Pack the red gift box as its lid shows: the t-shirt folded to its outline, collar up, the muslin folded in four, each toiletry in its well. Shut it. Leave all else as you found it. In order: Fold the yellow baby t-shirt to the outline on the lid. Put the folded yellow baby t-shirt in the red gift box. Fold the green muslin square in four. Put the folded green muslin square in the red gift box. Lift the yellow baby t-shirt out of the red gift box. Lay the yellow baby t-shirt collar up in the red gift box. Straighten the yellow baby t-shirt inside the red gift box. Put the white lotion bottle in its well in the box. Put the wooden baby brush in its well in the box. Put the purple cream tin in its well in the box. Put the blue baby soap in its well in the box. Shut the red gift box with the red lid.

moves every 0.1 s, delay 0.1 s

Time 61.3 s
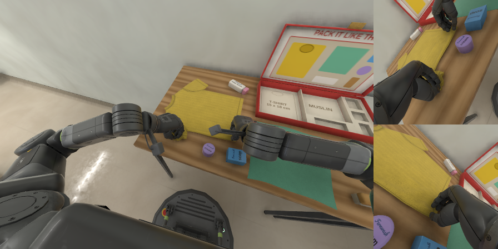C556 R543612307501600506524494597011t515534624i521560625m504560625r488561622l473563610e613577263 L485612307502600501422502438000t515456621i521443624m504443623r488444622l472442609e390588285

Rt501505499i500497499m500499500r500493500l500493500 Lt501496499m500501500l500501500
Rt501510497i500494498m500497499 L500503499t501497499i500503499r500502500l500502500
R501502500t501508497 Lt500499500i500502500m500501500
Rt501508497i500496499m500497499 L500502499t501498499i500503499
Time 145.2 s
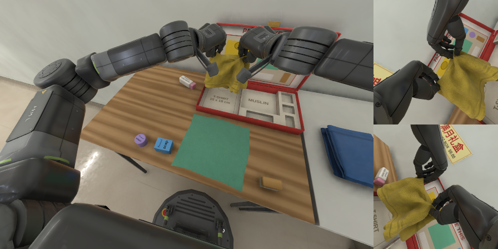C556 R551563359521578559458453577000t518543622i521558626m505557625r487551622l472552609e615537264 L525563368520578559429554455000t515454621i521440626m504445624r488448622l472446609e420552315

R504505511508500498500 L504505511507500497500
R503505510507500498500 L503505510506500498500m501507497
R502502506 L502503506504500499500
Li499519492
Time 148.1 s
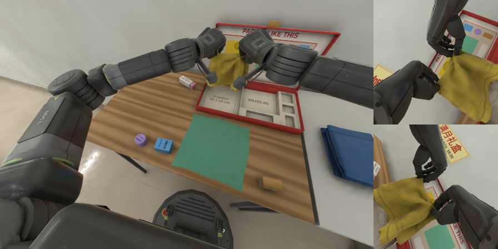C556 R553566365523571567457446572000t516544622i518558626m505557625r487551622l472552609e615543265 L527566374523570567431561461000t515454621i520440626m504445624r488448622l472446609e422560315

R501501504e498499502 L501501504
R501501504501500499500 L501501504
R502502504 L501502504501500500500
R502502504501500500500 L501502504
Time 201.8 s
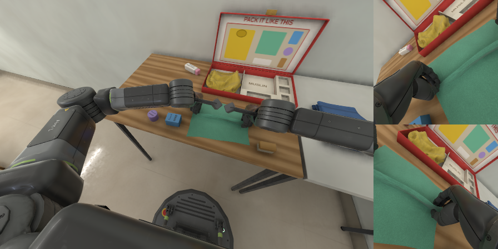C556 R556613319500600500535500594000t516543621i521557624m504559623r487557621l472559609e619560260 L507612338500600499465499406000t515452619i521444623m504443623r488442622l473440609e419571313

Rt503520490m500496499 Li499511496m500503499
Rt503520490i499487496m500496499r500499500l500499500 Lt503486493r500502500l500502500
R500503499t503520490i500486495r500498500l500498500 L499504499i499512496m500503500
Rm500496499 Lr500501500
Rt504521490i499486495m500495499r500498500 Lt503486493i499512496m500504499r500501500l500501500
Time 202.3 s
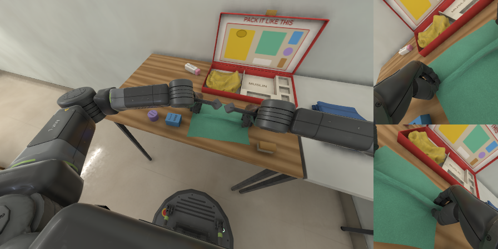C556 R556612319500600500535500594000t515545621i521557624m504557623r487556621l472558609e619561261 L507613338500600500465500406000t515450619i521444623m504445623r488444622l472443609e419571313

Rl500499500 Lt504485493i499513496r500502500l500502500
R500499500500500500500i499485495m501495498 L500499500500500500500t500509505i500498502m500499502r500503500l500503500
Rt504522489r500499500l501498500 Lt500507505i500500501m500501502r500505500l500505500
Ri500484494m501495498r500499500 Li500502501r500505500l500505500
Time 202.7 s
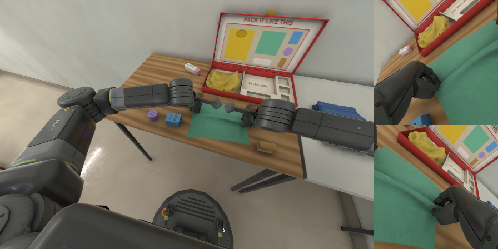C556 R557612319500600500535500594000t515545621i521557625m504556624r487554621l472556609e619560260 L507612338500600500465500406000t515454622i521444625m504445624r488447622l472445609e419571313

Rm500494498 Lt501500502i500503501m500504501r500505500l500505500
Rr500499500l500499500 L499501498t501497501i500504501m500504501r500504500
Li500506500m500505500
R499500499r500499500 Lt501496499i500507498m500506499
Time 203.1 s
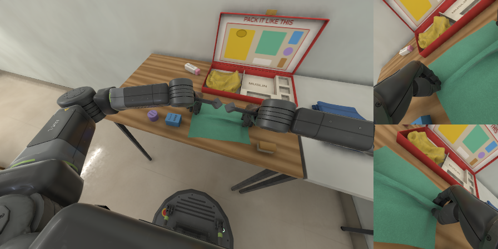C556 R557612319500600500535500594000t515546621i522556625m504556624r487553621l473554609e619560260 L507612338500600500465500406000t514456625i521446627m504449626r488453622l472451609e419571313

Rt504522489 Lt502486495i500511496m501506498
Lt503474489i499516494m501508496
L499502499500500500500t505464483i498519491m501510495
Ri498484493m500493497 L499502499
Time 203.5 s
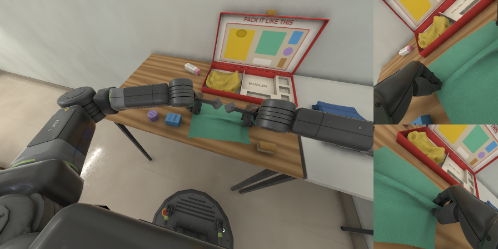C556 R556612319500600500535500594000t515546621i522556625m504556625r487552621l473554609e619560260 L507612338500600500465500406000t514454625i524452625m504452625r488453622l472451609e419571313

L499502499i495515493
L499503499t506473486i497516492
Rl500499500 Lt505483492i498511495m502505497r500497500l500498500
Lt503500499i500499500m502496500r499494500l500495500
Lt503510501i500492501m502494500r500491500l500493500
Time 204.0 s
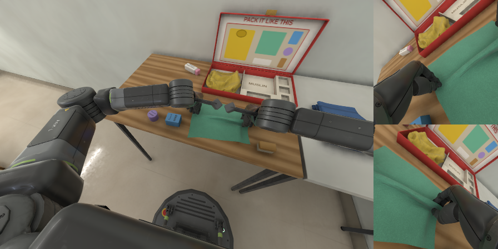C556 R556612319500600500535500594000t515546621i523556625m504556625r487552621l473554609e619560260 L508612338500600500465500406000t513448623i521451625m502453625r488453622l472451609e419571313

L498503500t503511501i501491501m501493500l500494500
L499503499500500500500t502514502i500489501m501493500r500495500l500495500
Li500490501m500494501
Li500490502r500499500l500498500
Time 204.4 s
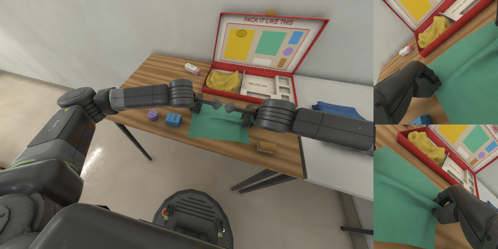C556 R556612319500600500535500594000t515546621i523556625m504556625r487552621l472553609e619560260 L507612338501600500465501406000t513449620i522449624m504449623r487444622l472443609e419571313

L499502500t501515504i500488502m500493502r500498500l500497500
L499502500i499487503r500498500
L499503500t501516505i499486503m500492503r500497500l500497500
Lt501511502i498487502m500494501r500497500l500497500
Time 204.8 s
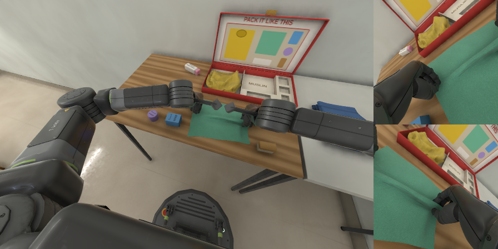C556 R556612319500600500535500594000t515546621i523556625m504556625r487552621l472553609e619560260 L508612338501600501465501406000t514457622i521443624m504444624r487442621l472440609e419571313

Lt501510501m500493501r500496500l500496500
Lt501510501i500490501m500493501
Lt500511501i500491501m500492501r500496500l500496500
L499503500t500510501i501492501m500493501r500497500
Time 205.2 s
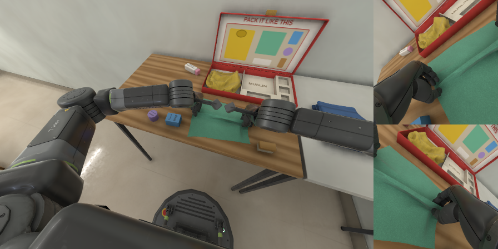C556 R556612319500600500535500594000t515546621i523556625m504556625r487552621l472553609e619560260 L508612338501600501465501406016t515467623i520434625m504438625r487438621l472436609e419571313

Lt500511501i501492501m500492501r500496500l500496500
Lt500509501i501494501r500497500
Lt500509501i500494501m501493501r500496500l500496500
Li500495501
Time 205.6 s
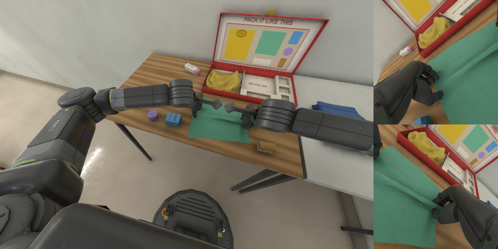C556 R556612319500600500535500594000t515546621i523556625m504556625r487552621l472553609e619560260 L508612338501600501465501406029t515475624i521429625m504431625r487434621l472432609e419571313

L499503499t500510501i500494501m500493501r500496500l500496500
Lt500510501i500494500m500494500
Lt500510501
L499503499m500498500
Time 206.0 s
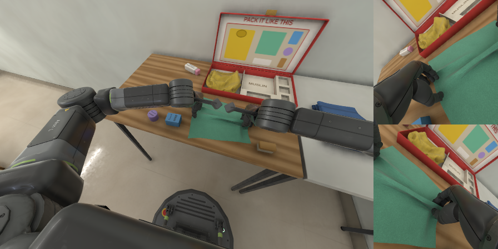C556 R556612319500600500535500594000t515546621i523556625m504556625r487552621l472553609e619560260 L508612338501600501465501406035t515477624i521427626m505426625r487429622l472428609e419571313

Lt500498500i500504500m499501500r500503500l500503500
L498502498t501486497i500511498m500505499
Lt502475493i500516497m500507498
L499502499t503472491i500516496m500508498
